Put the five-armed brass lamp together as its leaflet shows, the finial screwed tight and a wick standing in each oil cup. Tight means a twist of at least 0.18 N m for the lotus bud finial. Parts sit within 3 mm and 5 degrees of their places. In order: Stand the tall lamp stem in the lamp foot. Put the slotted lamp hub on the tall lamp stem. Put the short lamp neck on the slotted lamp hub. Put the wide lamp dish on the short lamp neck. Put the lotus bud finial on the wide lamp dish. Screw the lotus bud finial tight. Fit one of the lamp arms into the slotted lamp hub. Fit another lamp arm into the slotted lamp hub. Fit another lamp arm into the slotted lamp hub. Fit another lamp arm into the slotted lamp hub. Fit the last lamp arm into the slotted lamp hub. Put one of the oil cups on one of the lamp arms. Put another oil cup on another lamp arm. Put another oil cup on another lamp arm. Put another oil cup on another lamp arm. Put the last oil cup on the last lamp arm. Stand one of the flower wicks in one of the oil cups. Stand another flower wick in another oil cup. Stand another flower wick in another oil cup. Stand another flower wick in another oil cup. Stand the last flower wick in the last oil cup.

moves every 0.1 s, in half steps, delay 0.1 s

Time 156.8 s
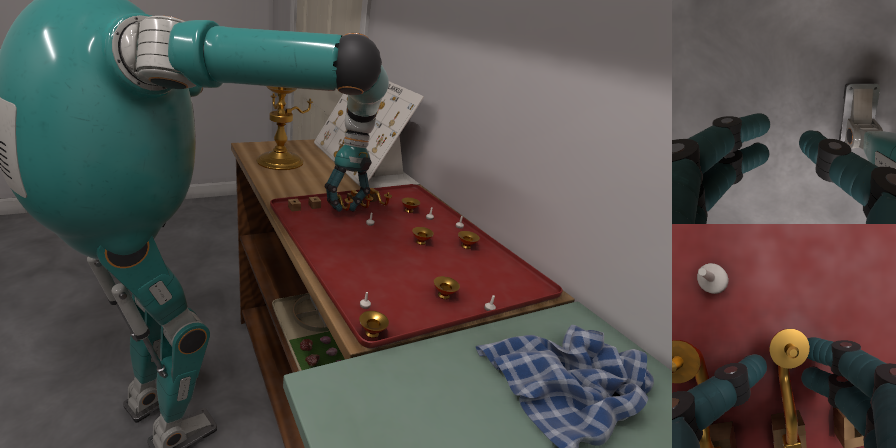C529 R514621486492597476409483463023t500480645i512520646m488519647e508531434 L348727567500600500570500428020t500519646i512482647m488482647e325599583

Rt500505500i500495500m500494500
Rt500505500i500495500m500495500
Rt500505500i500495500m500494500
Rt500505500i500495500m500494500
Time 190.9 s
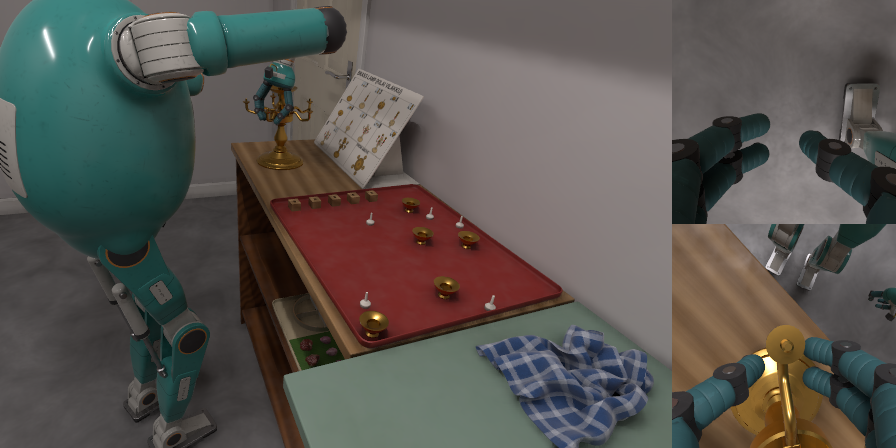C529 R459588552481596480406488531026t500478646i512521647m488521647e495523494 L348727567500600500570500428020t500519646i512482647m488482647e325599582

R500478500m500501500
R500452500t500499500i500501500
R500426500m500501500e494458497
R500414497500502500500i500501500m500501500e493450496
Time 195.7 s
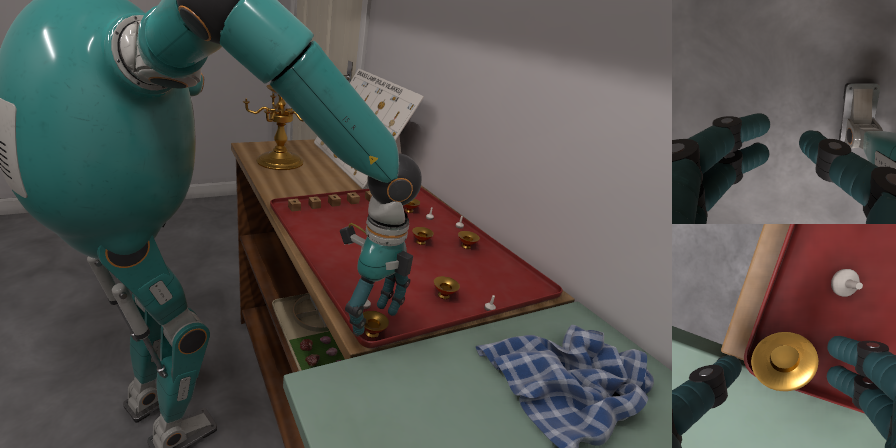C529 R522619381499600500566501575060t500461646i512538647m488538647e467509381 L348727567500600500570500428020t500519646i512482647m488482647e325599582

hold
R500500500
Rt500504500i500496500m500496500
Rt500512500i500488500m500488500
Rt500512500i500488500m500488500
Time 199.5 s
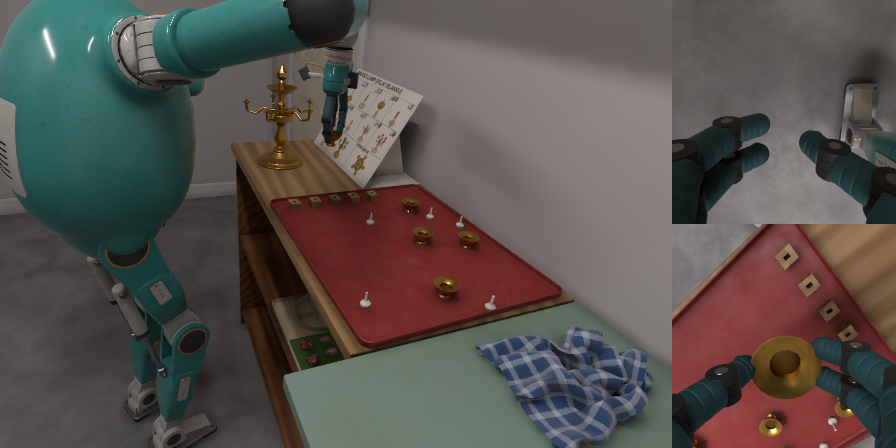C529 R501574485499600500523500597038t500473646i512527647m488528646e496511410 L348727567500600500570500428020t500519646i512482647m488482647e325599583

R475484621501484499500e544508621
R475484621501484501500e531504622
R476484620501484501500
R476482620503484500500
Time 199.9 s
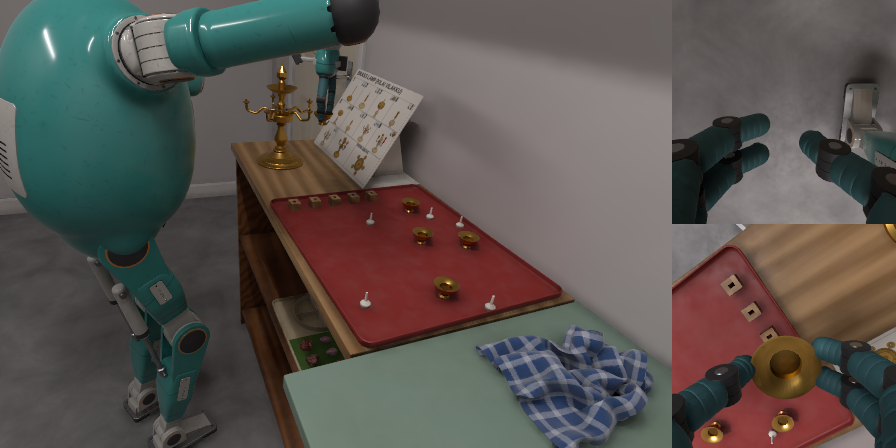C529 R496570511499600500511500599038t500473646i512527647m488528646e505512437 L348727567500600500570500428020t500519646i512482647m488482647e325599583

R476484620503486500500
R476484620501486499500
R476484617500484500500e475496615
R478484607501486501500e469494604
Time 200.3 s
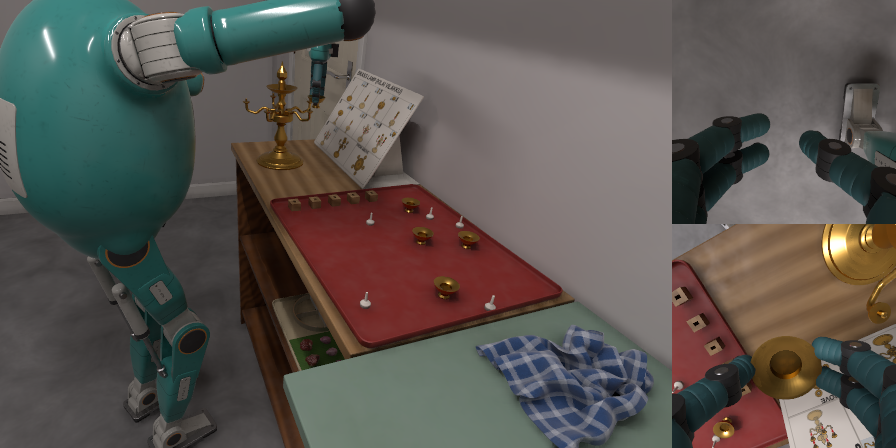C529 R491566538499600500499500600038t500473646i512527647m488528646e505512464 L348727567500600500570500428020t500519646i512482647m488482647e325599583

R484488582503490500500
R490494551501492499500
R495494524
hold
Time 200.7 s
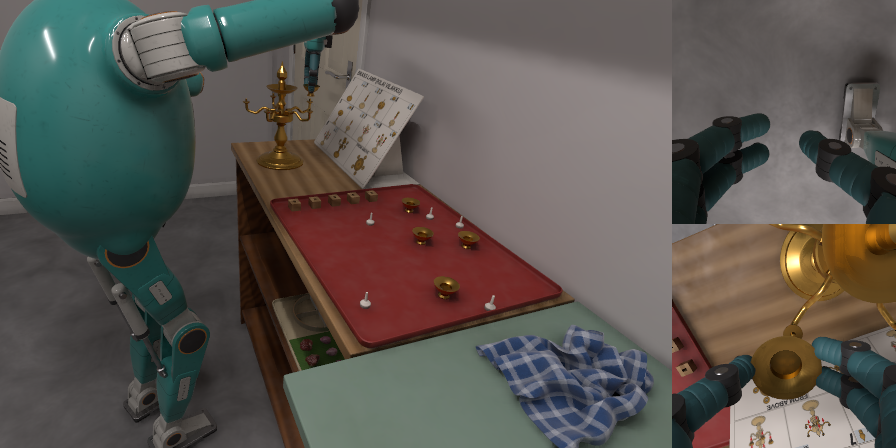C529 R487564557498600500490500600038t500473646i512527647m488528646e499512482 L348727567500600500570500428020t500519646i512482647m488482647e325599583

hold
hold
R503516500
R503532503503500500500
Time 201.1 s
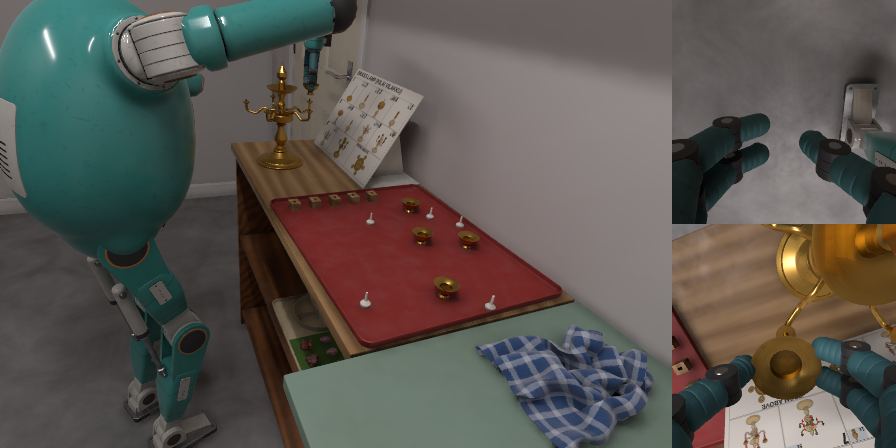C529 R486563558499600500490499600038t500473646i512527647m488528646e498512483 L348727567500600500570500428020t500519646i512482647m488482647e325599583

R503538503
R503534500
R500528500
R500522500
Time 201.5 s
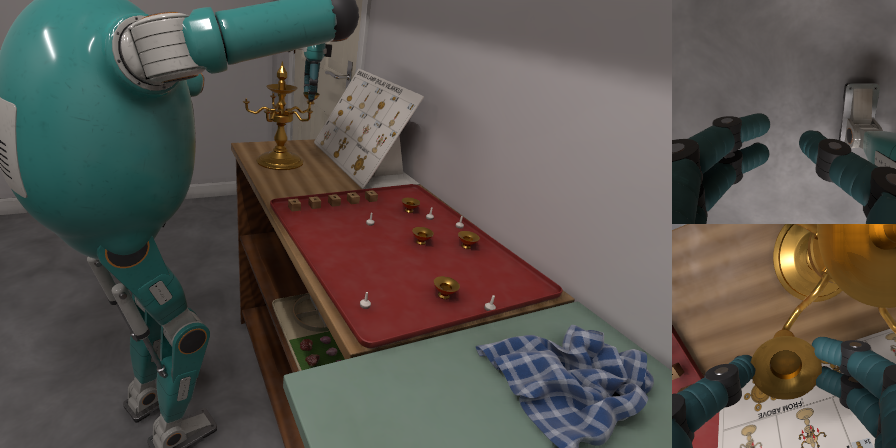C529 R487571558499600502490498599038t500473646i512527647m488528646e500516483 L348727567500600500570500428020t500519646i512482647m488482647e325599583

R500516500
R500514500
hold
R500502500
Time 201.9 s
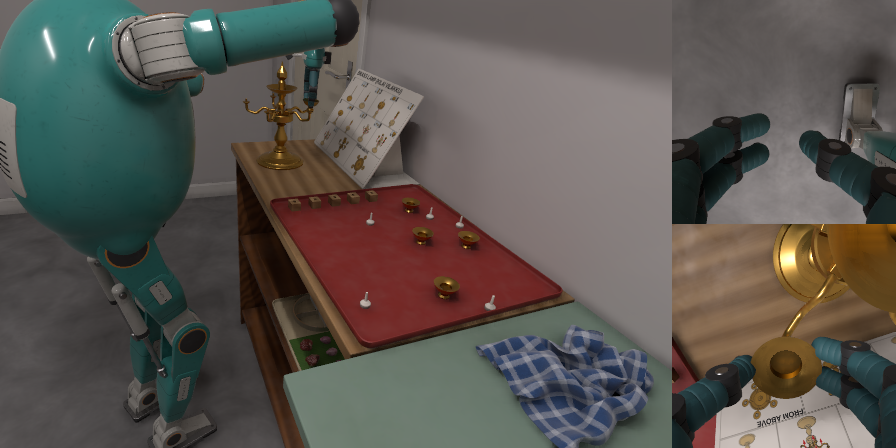C529 R487575558498600502490498599038t500473646i512527647m488528646e500518483 L348727567500600500570500428020t500519646i512482647m488482647e325599583

hold
hold
Rt500504499i500497499m500497499
Rt500499500i500499500m500499500
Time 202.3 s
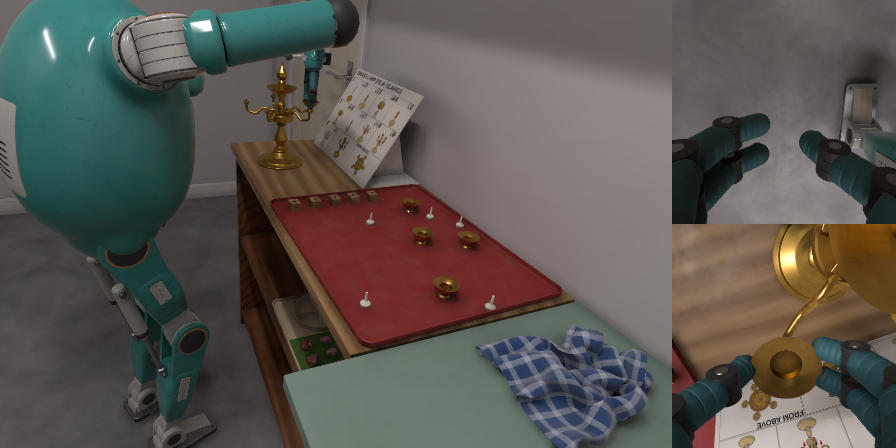C529 R487575558498600502490498599038t500473646i512527647m488528646e500518483 L348727567500600500570500428020t500519646i512482647m488482647e325599583

Rt500498500i500502500m500501500
Rt500497500i500503500m500503500
Rt500497500i500504500m500504500
Rt500492500i500508500m500508500
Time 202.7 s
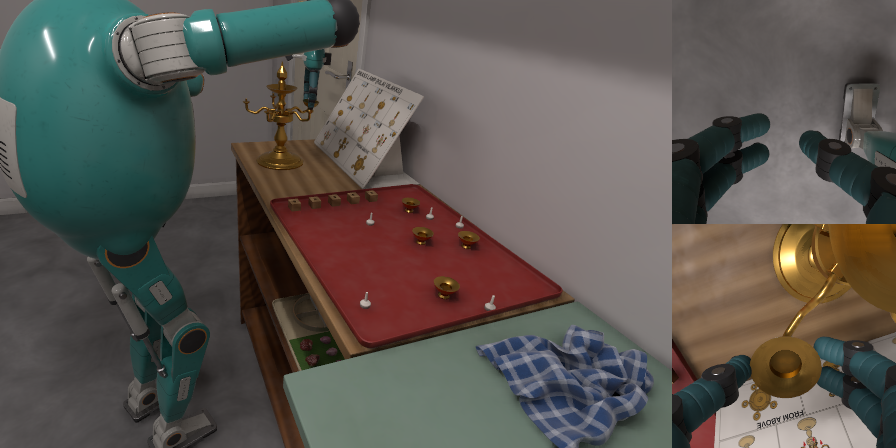C529 R487575558498600502490498599043t500470646i512529647m488530646e500518483 L348727567500600500570500428020t500519646i512482647m488482647e325599583

Rm500505500
hold
Ri500502500
hold
R500490500
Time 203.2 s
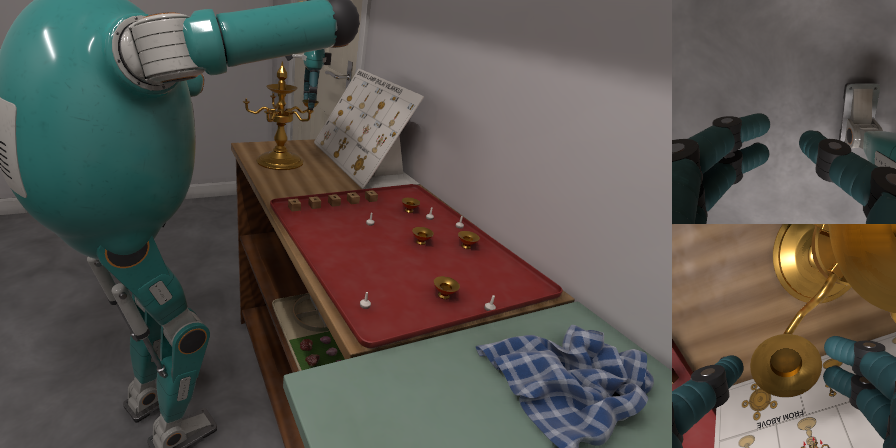C529 R487575558498600502490498599056t500463646i512536647m488535646e500518483 L348727567500600500570500428020t500519646i512482647m488482647e325599583

R500468500
R501448499e493468498
R502436496
R507446485
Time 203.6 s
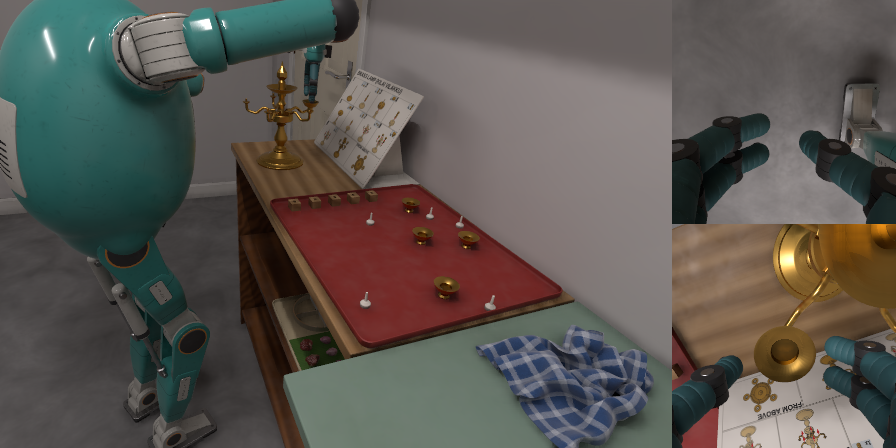C529 R487569558498600502490498599056t500463646i512536647m488535646e500514483 L348727567500600500570500428020t500519646i512482647m488482647e325599583

R518478464
R531510437500502500500
R543526412500504500500
R549532401m500501500e528510399
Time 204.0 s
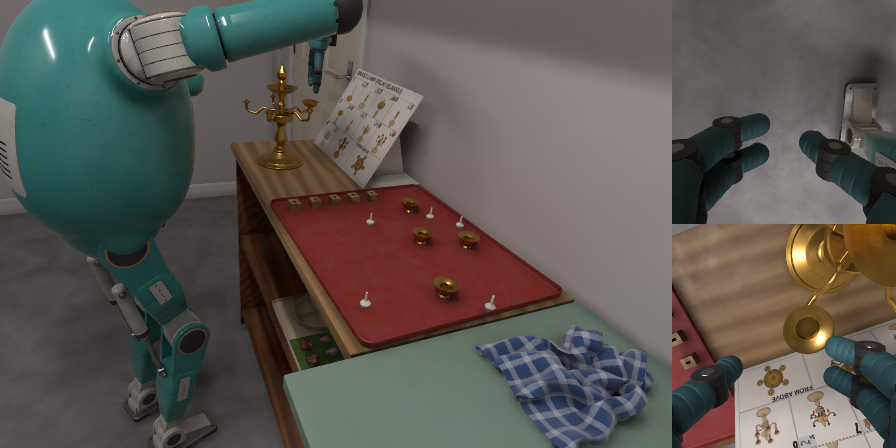C529 R491563550499600502491498600056t500463646i512536647m488535646e502512475 L348727567500600500570500428020t500519646i512482647m488482647e325599583

R550534396499502499500e519508396
R549534395e512510394
R549534395497502500500e505510395
R552534395499504501500i500501500e497508398
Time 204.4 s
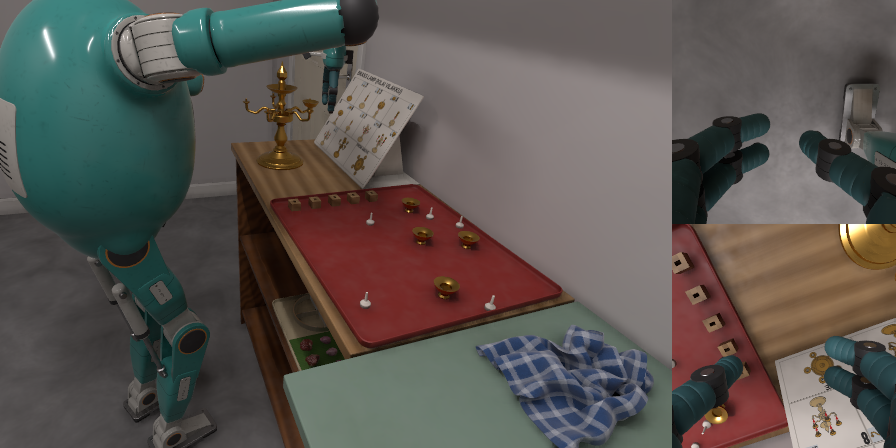C529 R502570527499600502492498600057t500463646i512536647m488536646e507514451 L348727567500600500570500428020t500519646i512482647m488482647e325599582

R550534396500504500500
R550534396499502499500
R550534396499502499500
R550534396t500499500m500501500
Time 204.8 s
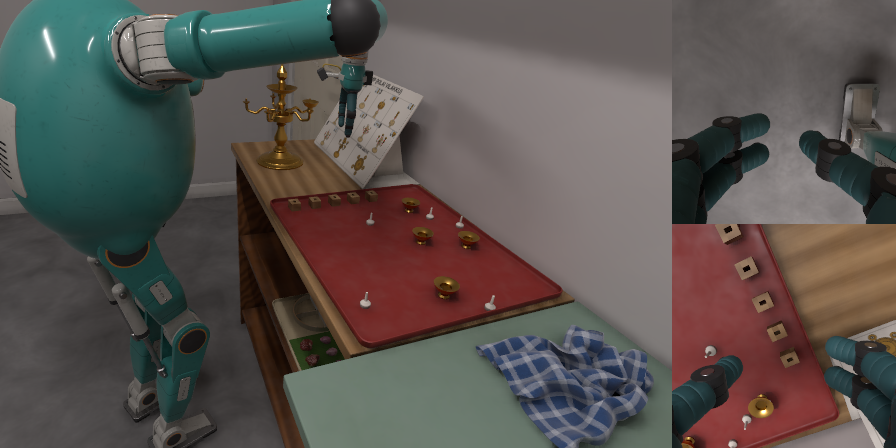C529 R513578504499600501495499600057t500463646i512536647m488536646e505516429 L348727567500600500570500428020t500519646i512482647m488482647e325599583

R550534396499502499500
R550534394499504499500
R552532395
R550532396499502499500i500501500
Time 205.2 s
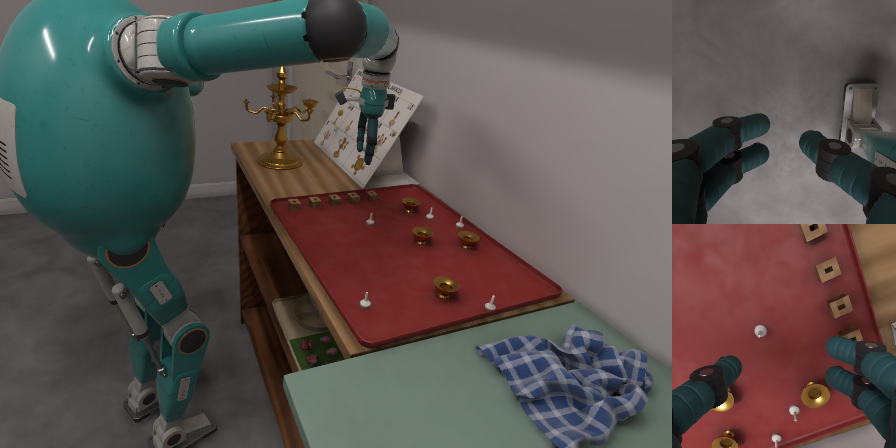C529 R524586481499600501497499600058t500462646i512536647m488537646e498516411 L348727567500600500570500428020t500519646i512482647m488482647e325599583

R550534396499502499500
R550534396499504499500
R550534396
R552532395499502499500
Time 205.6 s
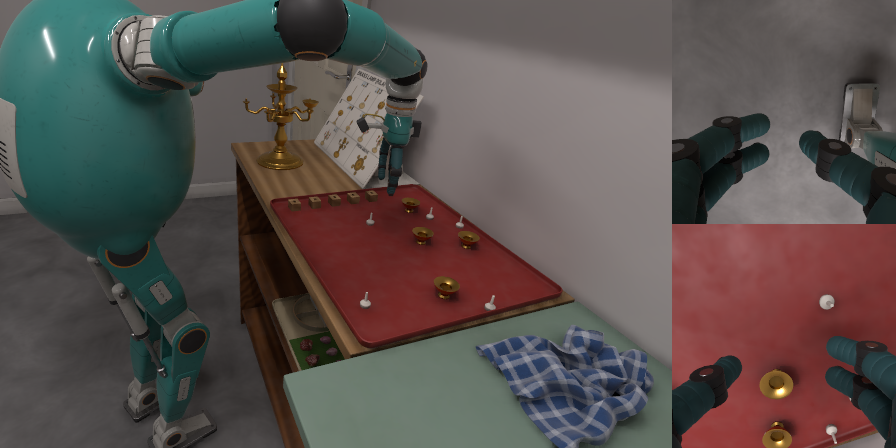C529 R536593457499600501499499600058t500462646i512537647m488537646e491514401 L348727567500600500570500428020t500519646i512482647m488482647e325599583

R552532395499502499500
R550534396499504499500t500499500i500501500m500501500
R549534395
R549532398499502499500
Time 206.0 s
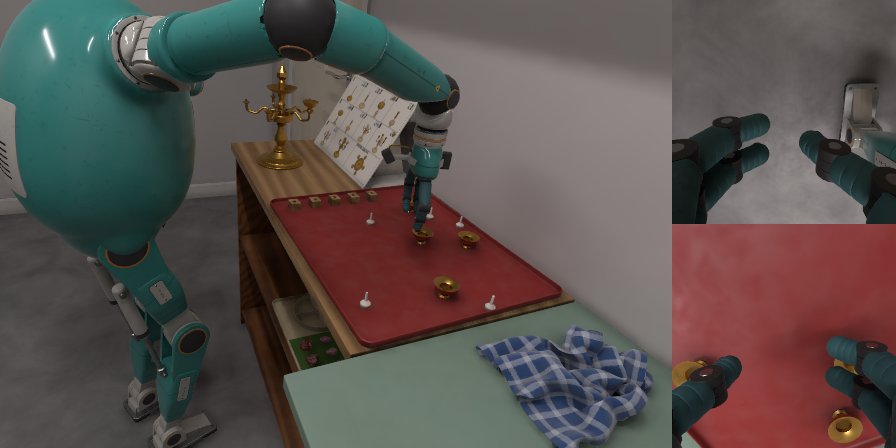C529 R547601434499600500501500600059t500462646i512537647m488537646e488514397 L348727567500600500570500428020t500519646i512482647m488482647e325599583

R547532402499502499500
R540528417499502499500
R528520440
R516512465
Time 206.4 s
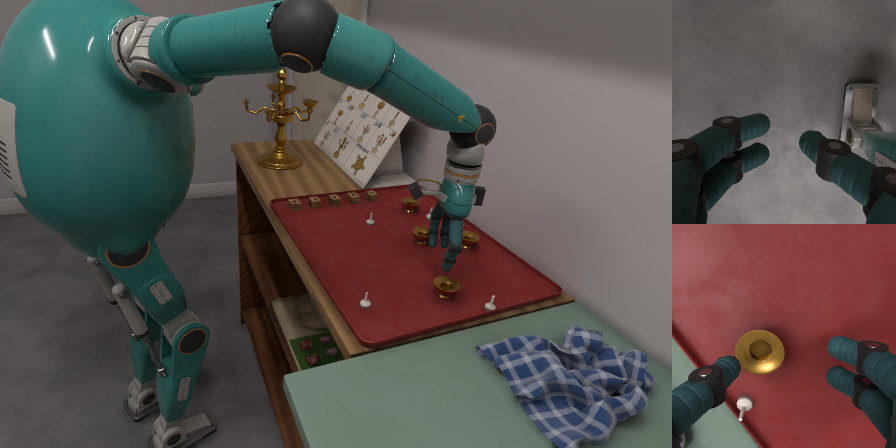C529 R557608413499600500502500600060t500461646i512538647m488537646e490518399 L348727567500600500570500428020t500519646i512482647m488482647e325599583

R506504486
hold
hold
hold
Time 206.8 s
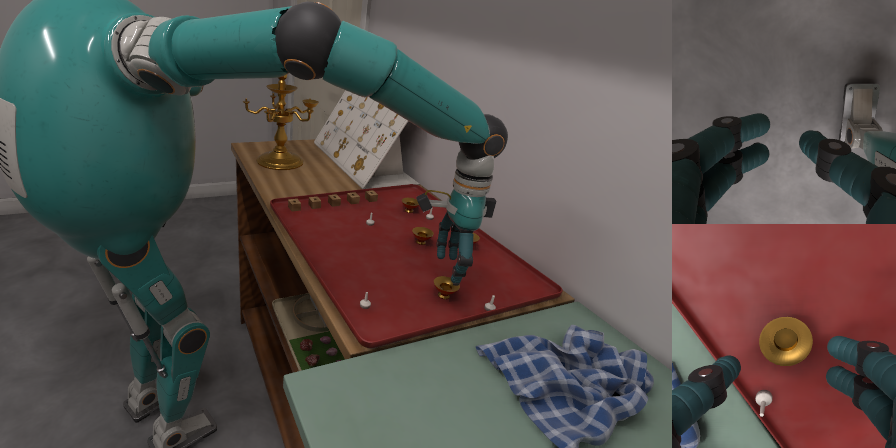C529 R559609408500600500502500600060t500461646i512538647m488537646e491520399 L348727567500600500570500428020t500519646i512482647m488482647e325599583

R501512501 L501498501
R500524503
R500534503
R500538500
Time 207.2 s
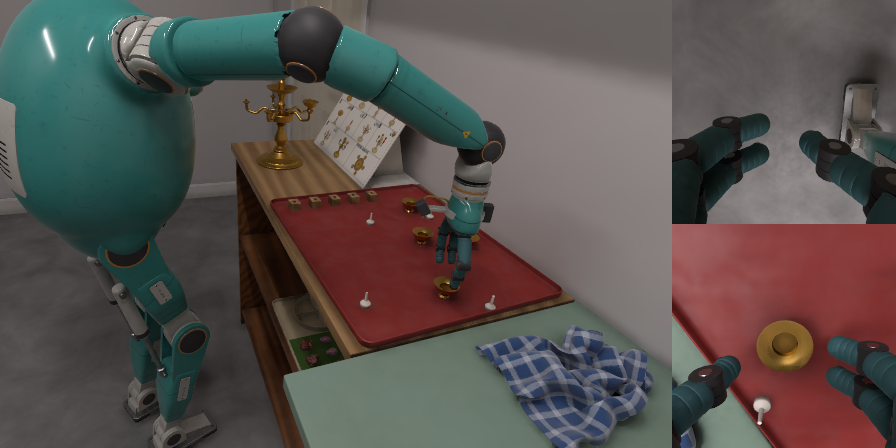C529 R559613409500600500503500600060t500461646i512538647m488537646e492521400 L348726567500600500570500428020t500519646i512482647m488482647e325598583

R500536500
R500526500
R499514501
hold
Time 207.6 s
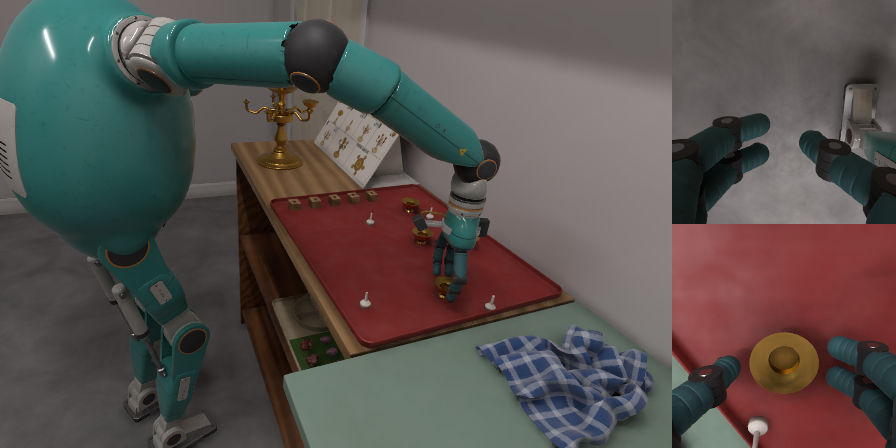C529 R559620409500600500502500600060t500461646i512538647m488537646e494525401 L348726567500600500570500428020t500519646i512482647m488482647e325598583

R500500500
Rt500504500i500496500m500496500
Rt500512500i500488500m500488500
Rt500512500i500488500m500488500
Rt500512500i500488500m500488500
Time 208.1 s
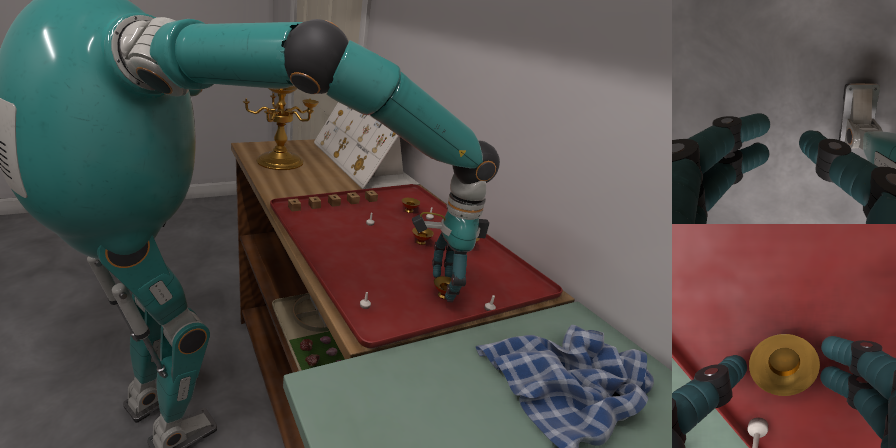C529 R559620409500600500502500600046t500468646i512531647m488531647e494525401 L348726567500600500570500428020t500519646i512482647m488482647e325598583

Rt500503499i500498500m500499500
Rt500506498i500497499m500497499
R500498500
R500486500t500508498i500494498m500493498
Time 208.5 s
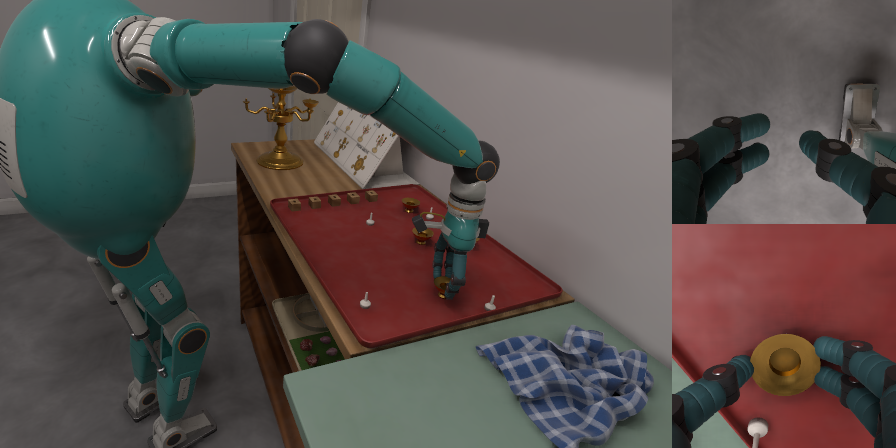C529 R559620409500600500502500600040t500471646i512528647m488528647e494525401 L348726567500600500570500428020t500519646i512482647m488482647e325598583

R500472500
R500468500i500494499m500494499
R500472500
R500482500
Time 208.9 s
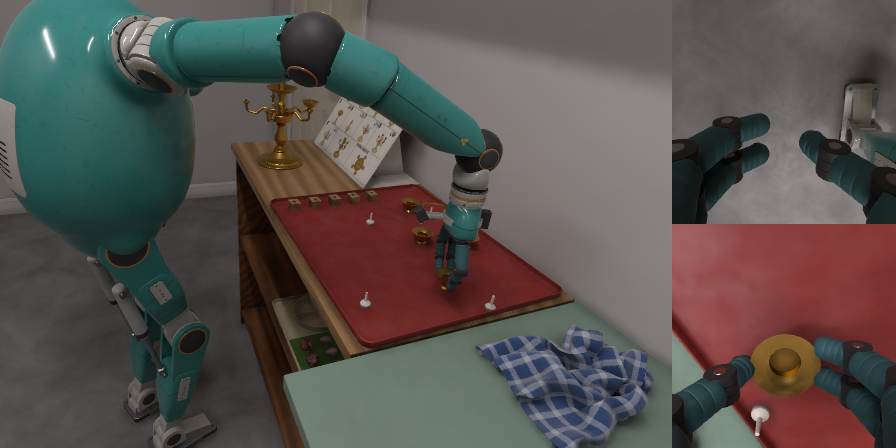C529 R559614409500600500502500600039t500472646i512528647m488528646e493523400 L348726567500600500570500428020t500519646i512482647m488482647e325598583

hold
hold
hold
R493492515
R482484534
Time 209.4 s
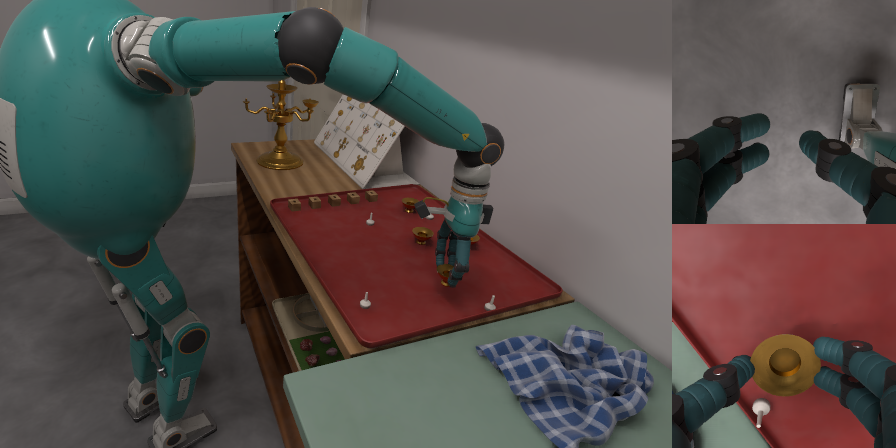C529 R559613409500600500503500600039t500472646i512528647m488528647e492522400 L348726567500600500570500428020t500519646i512482647m488482647e325598583

R472474552
R466468563
R472472555
R479482536
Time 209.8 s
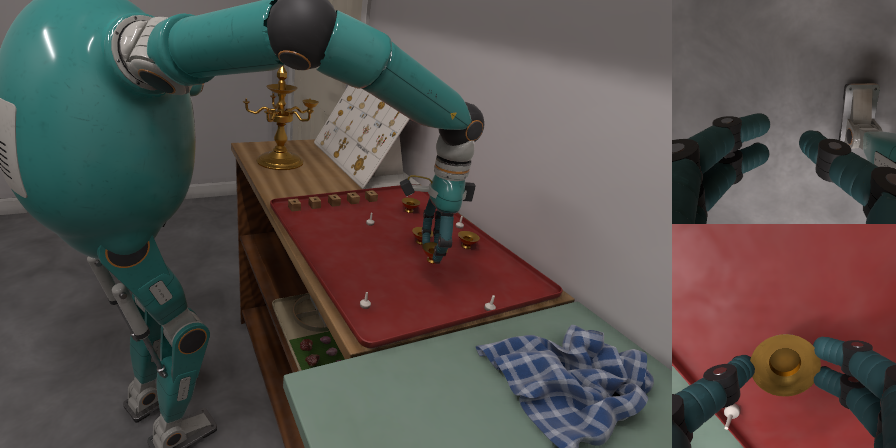C529 R553607421500600500502500600039t500472646i512528647m488528647e489517398 L348726567500600500570500428020t500519646i512482647m488482647e325598583

R490492518
hold
R500500500
hold
B500500501
B499499509
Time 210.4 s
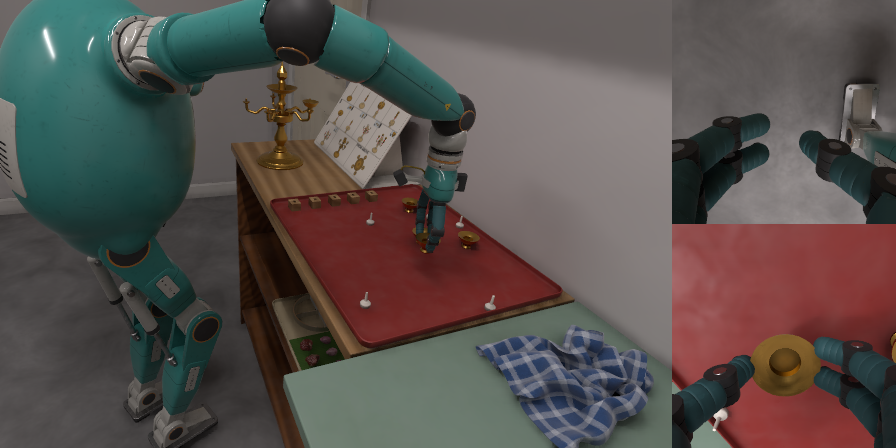C529 R551605424500600500503500600039t500472646i512528647m488528647e488515397 L348726567500600500570500428020t500519646i512482647m488482647e325598583

B498497525
B497496541
B495494554
B495493562
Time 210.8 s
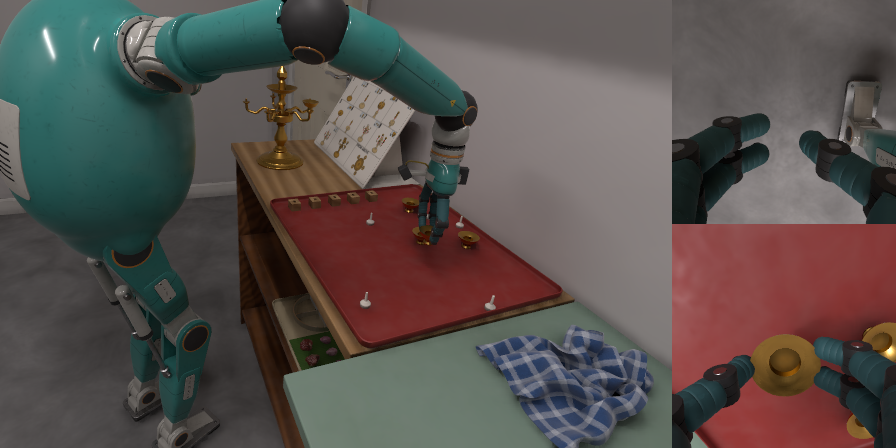C529 R555605435500600500495500600039t500472646i512528647m488528647e494515403 L343726563500600500575500433020t500519646i512482647m488482647e319598577

B495493565
B495494561
B495495553
B496496541
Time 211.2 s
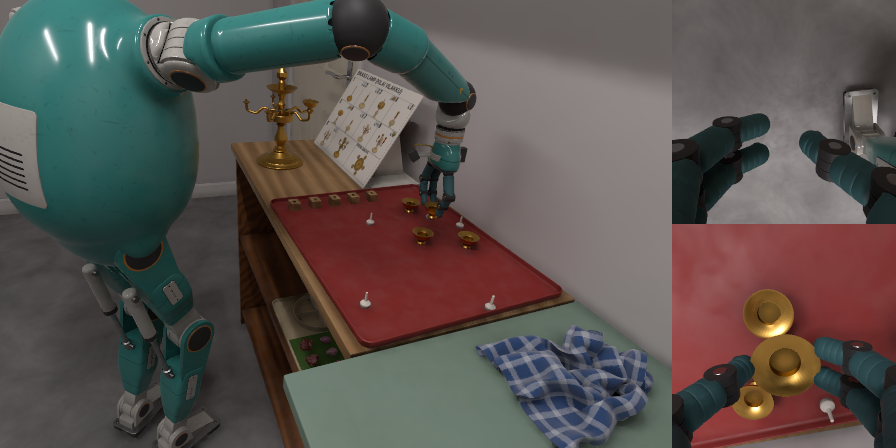C529 R562605465500600500476500597039t500472646i512528647m488528647e509515423 L329726550500600500586500449020t500519646i512482647m488482647e303598559

B498497525
hold
hold
hold
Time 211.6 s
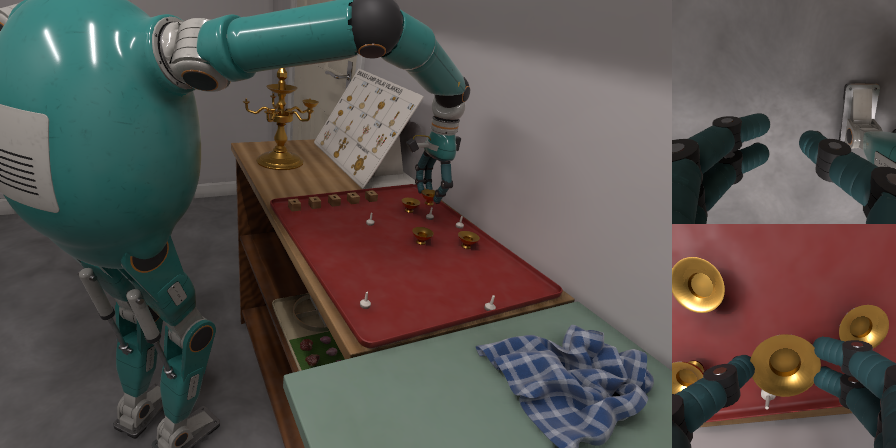C529 R564605479500600500468500595039t500472646i512528647m488528647e514515432 L325726544500600500590500456020t500519646i512482647m488482647e297598550

hold
hold
hold
R488492516
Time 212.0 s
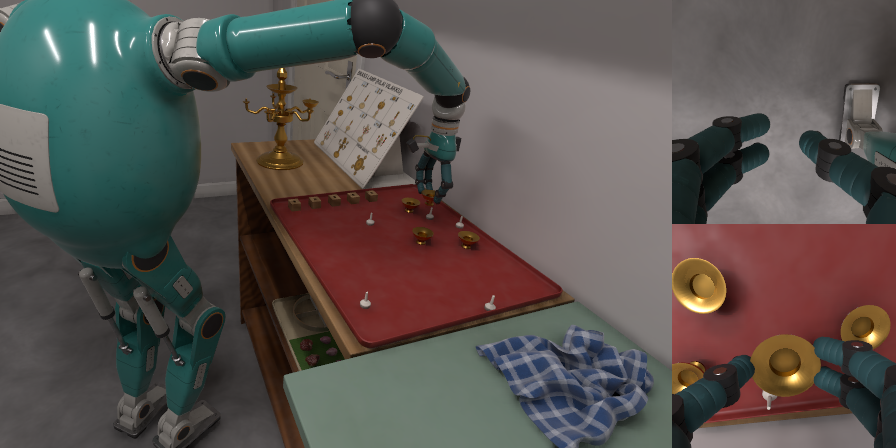C529 R563605478500600500468500595039t500472646i512528647m488528647e514515432 L325726544500600500590500456020t500519646i512482647m488482647e297598551

R475484537
R457474561
R443470580
R437466589
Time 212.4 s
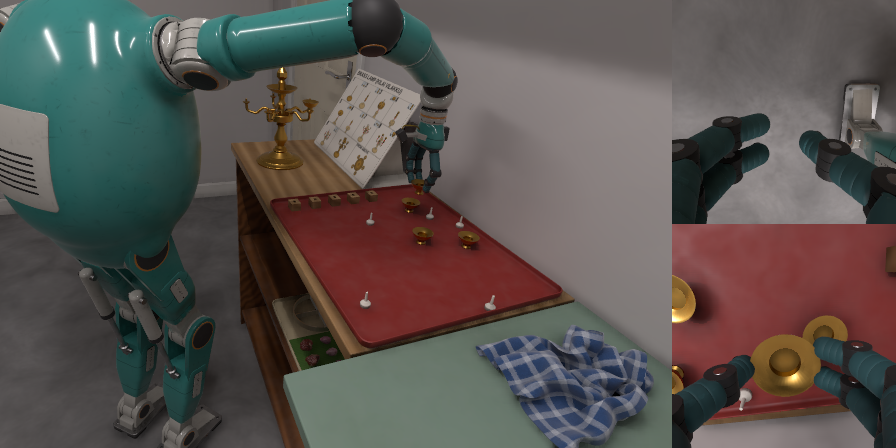C529 R556601488500600500468500595039t500472646i512528647m488528647e514515432 L325726544500600500590500456020t500519646i512482647m488482647e297598551

R436466592501500502500
R434464593
R434464593
R434464593
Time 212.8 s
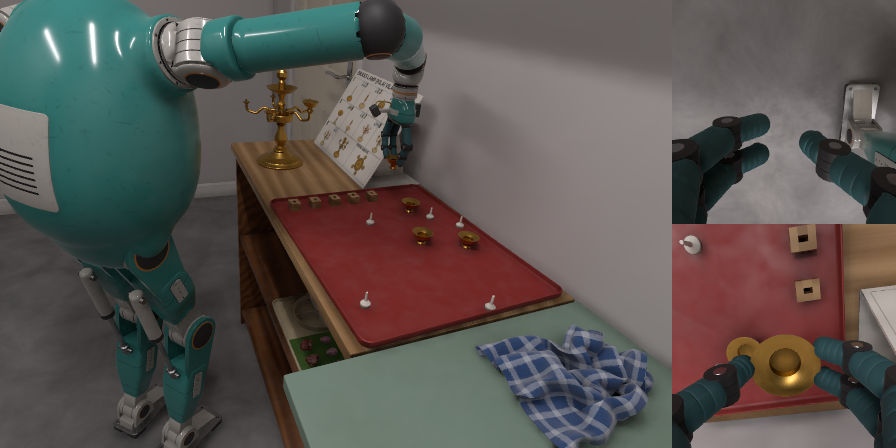C529 R542593509501600500468500595039t500472646i512528647m488528647e517517439 L325726544500600500590500456020t500519646i512482647m488482647e297598551

R434466593503502501500
R434466593e511508569
R434466593e508506582
R436464592e503508586
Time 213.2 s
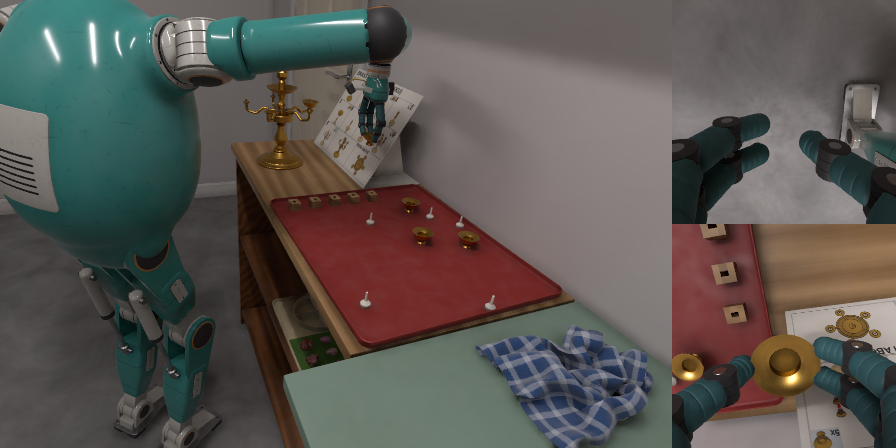C529 R527585529501600501469499595039t500472646i512528647m488528647e520520452 L325726544500600500590500456020t500519646i512482647m488482647e297598551

R436464592e498508589
R434466593501500502500e493504593
R434466593
R434464593
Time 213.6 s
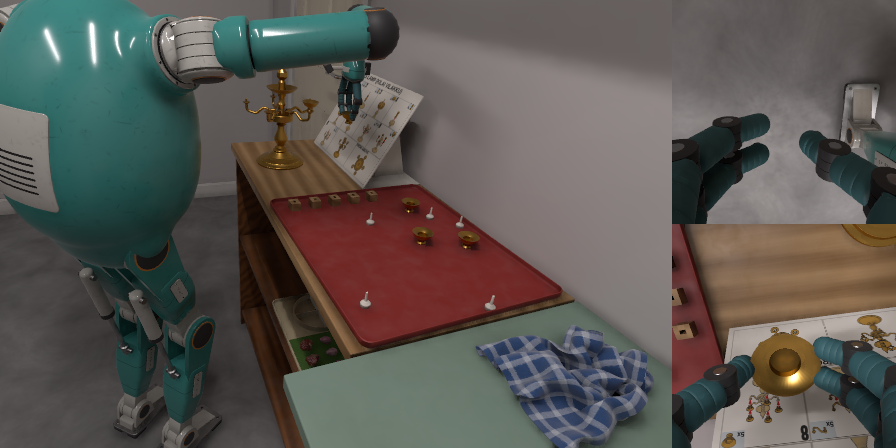C529 R513578550500600501469499595039t500472646i512528647m488528647e519521472 L324726544500600500590500456020t500519646i512482647m488482647e297598551

R434462593
R434466593
R436466592
R437466589e444482591
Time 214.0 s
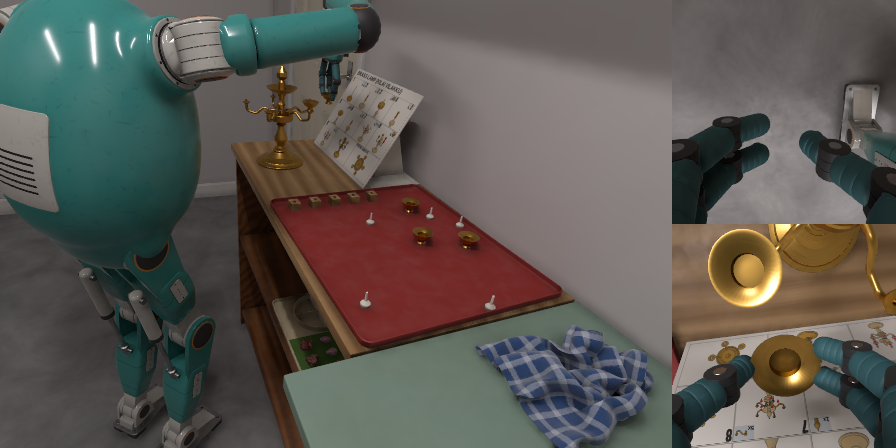C529 R498570571501600501469499595039t500472646i512528647m488528647e513521494 L325726544500600500590500456020t500519646i512482647m488482647e297598551

R442468582
R456476563
R470486542
R487492519
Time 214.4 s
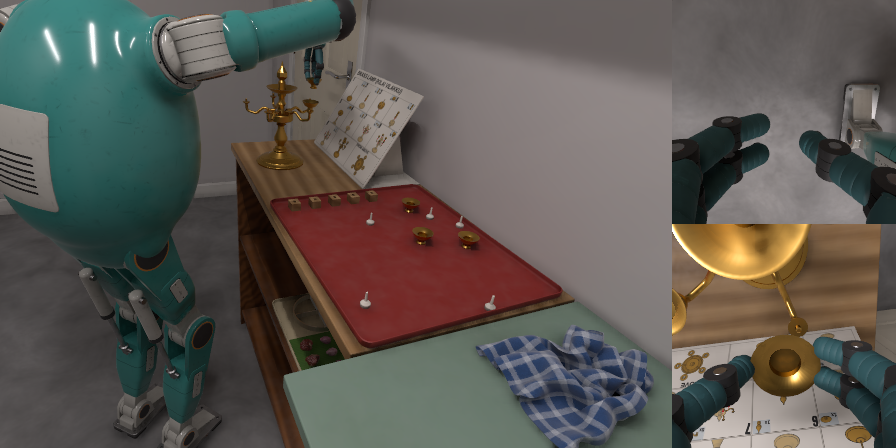C529 R487564587501600501469499595039t500472646i512528647m488528647e500518512 L324726544500600500590500456020t500519646i512482647m488482647e297598551

hold
hold
hold
hold
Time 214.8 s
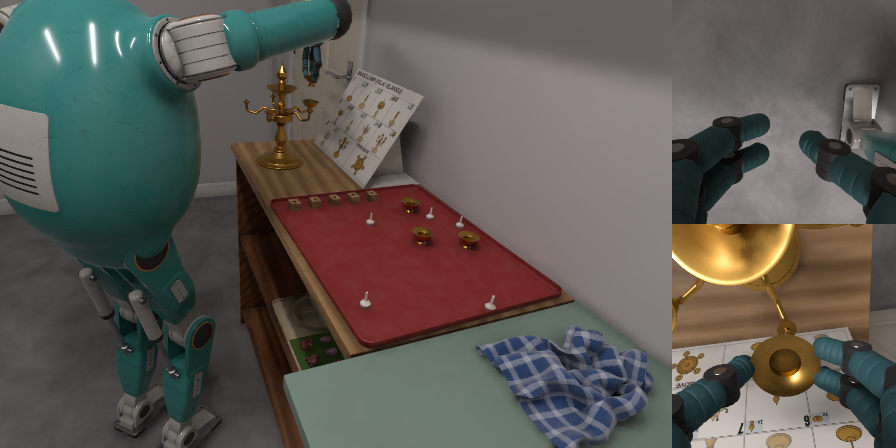C529 R486563588501600501469499595039t500472646i512528647m488528647e498517514 L325726544500600500590500456020t500519646i512482647m488482647e297598551

hold
R500502500
hold
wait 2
R499514503
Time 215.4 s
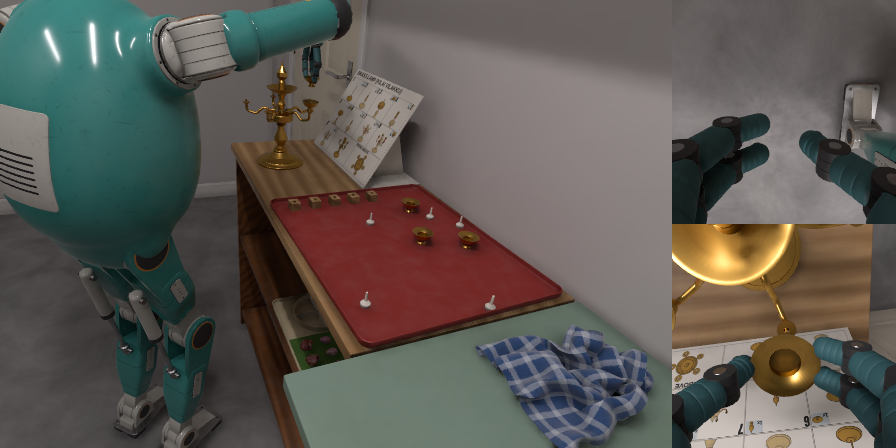C529 R486563588501600501469499595039t500472646i512528647m488528647e498518514 L325726544500600500590500456020t500519646i512482647m488482647e297598551

R500530504501500502500
R500538504
R501534502
R500528500
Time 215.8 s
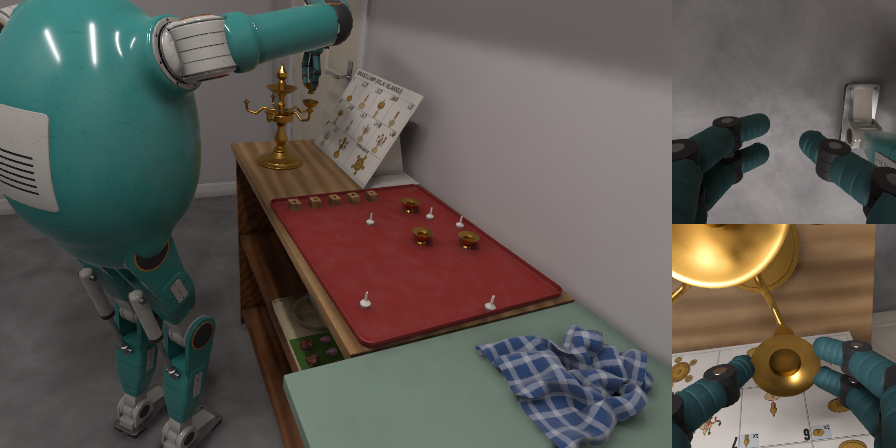C529 R486570589500600502469498595039t500472646i512528647m488528647e499521515 L325726544500600500590500456020t500519646i512482647m488482647e297598551

R500522500
R498516501
R500512500
R500508500
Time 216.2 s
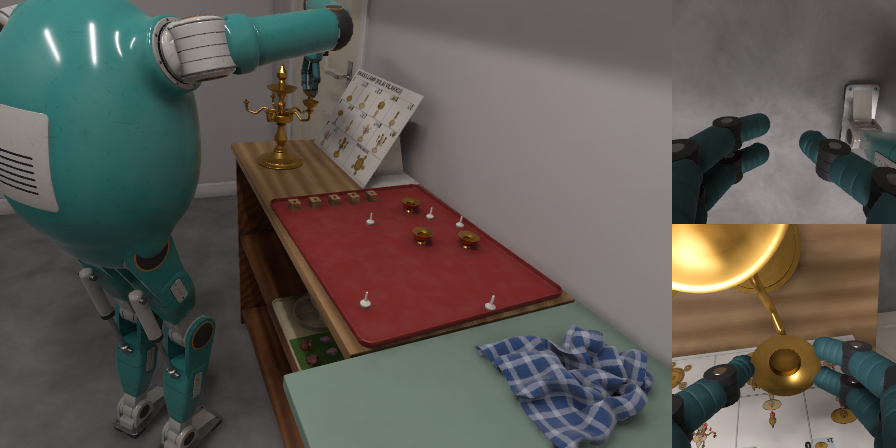C529 R486574589500600502469498595039t500472646i512528647m488528647e499523514 L325726544500600500590500456020t500519646i512482647m488482647e297598551

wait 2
Rt500505499i500496499m500495499
Rt500502500i500499500m500498500
Rt500499500i500501500m500501500
Rt500498500i500502500m500502500
Rt500497500i500503500m500504500
Rt500496500i500504500m500504500
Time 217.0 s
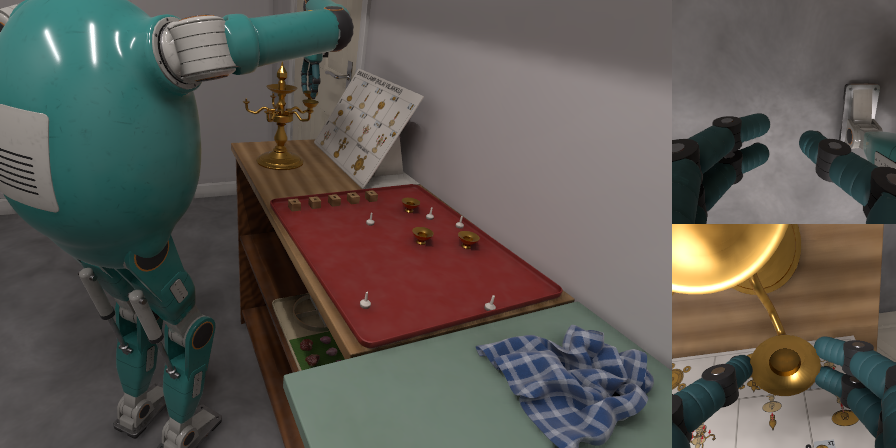C529 R486575589500600502469498595042t500470646i512529647m488529647e499524514 L325726544500600500590500456020t500519646i512482647m488482647e297598551

Rt500494500i500506500m500506500
hold
hold
hold
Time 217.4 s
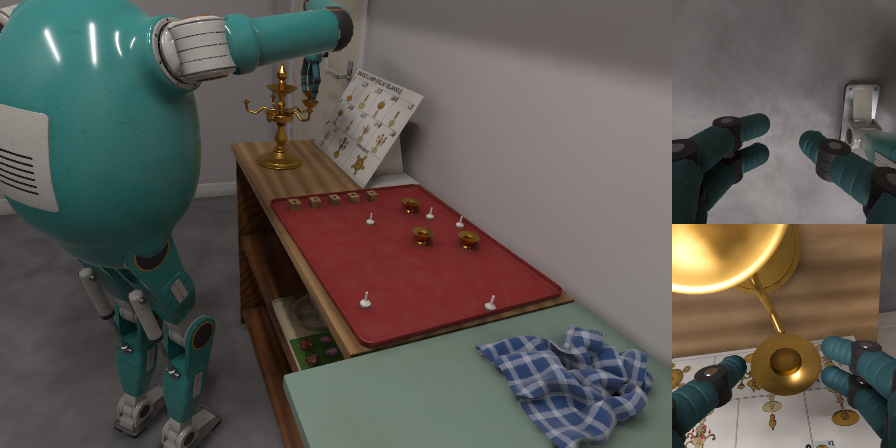C529 R486575589500600502469498595053t500464646i512534647m488535647e499524514 L325726544500600500590500456020t500519646i512482647m488482647e297598551

R502496499
R502478499
R502462495
R514460476
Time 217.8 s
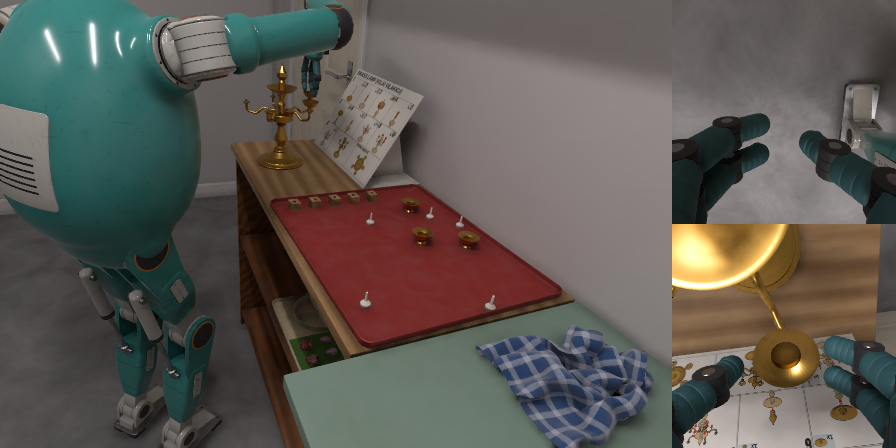C529 R486571589500600502469498595055t500463646i512535647m488536647e499523514 L325726544500600500590500456020t500519646i512482647m488482647e297598551

R529468457e530478458
R548484431e548484431
R559500411t500499500i500501500
R566516403
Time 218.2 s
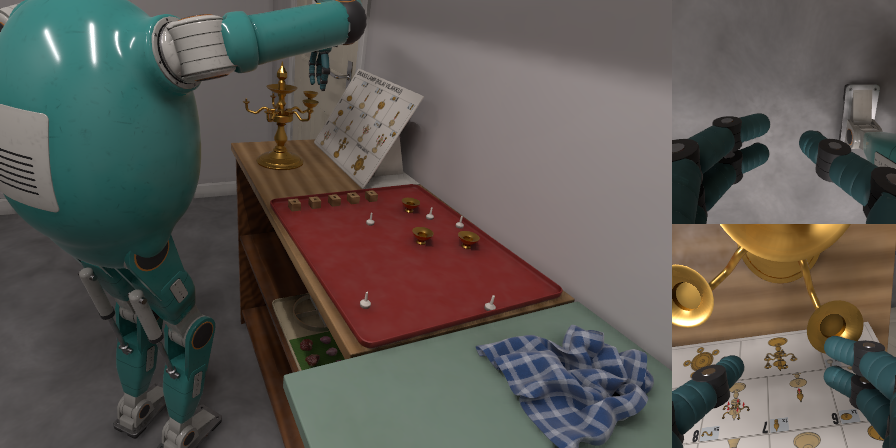C529 R494566577500600502469498595055t500463646i512535647m488536647e506519505 L325726544500600500590500456020t500519646i512482647m488482647e297598551

R570522406
R569528408
R567532409m500501500
R568536406499500498500e521498403
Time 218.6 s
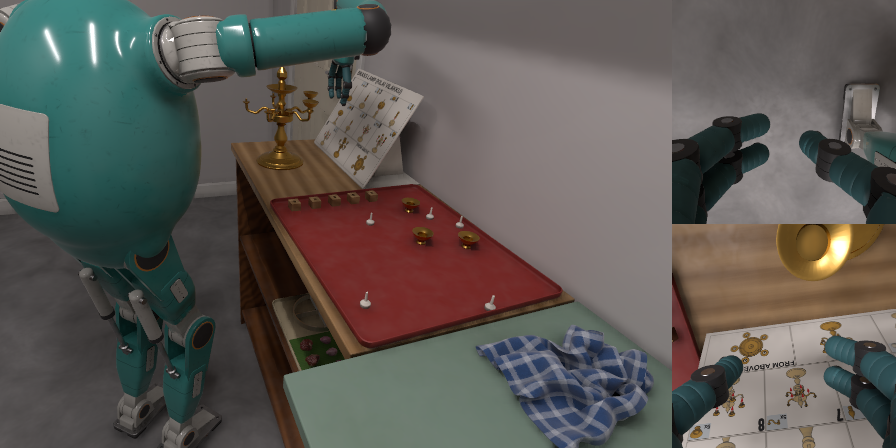C529 R509572556500600502469498595056t500463646i512536647m488536647e517521483 L325726544500600500590500456020t500519646i512482647m488482647e297598551

R568534406e512492405
R569534408e507494412
R569536408t500499500i500501500m500501500e501494414
R569534408
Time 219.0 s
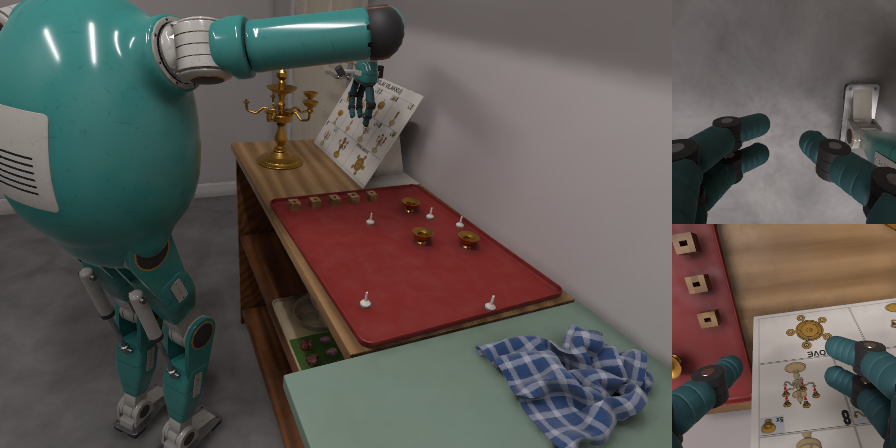C529 R524580535500600502469498595057t500463646i512536647m488536647e520520462 L324726544500600500590500456020t500519646i512482647m488482647e297598551

R567532409
R569534408497500499500
R569534408
R569534408
